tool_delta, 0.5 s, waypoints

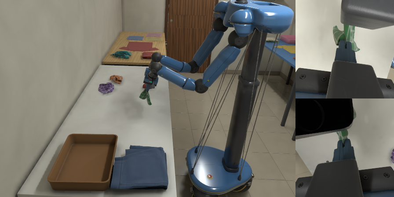R 14 763 1725, -26 97 -2, -97 -26 4, 3. L 12 759 1645, -23 88 42, 96 26 -3, 2. Base. Camera 950, 1 45 89, 100 -2 0

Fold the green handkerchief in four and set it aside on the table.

R502492535484500499499 L483507531514500507501 B500500500
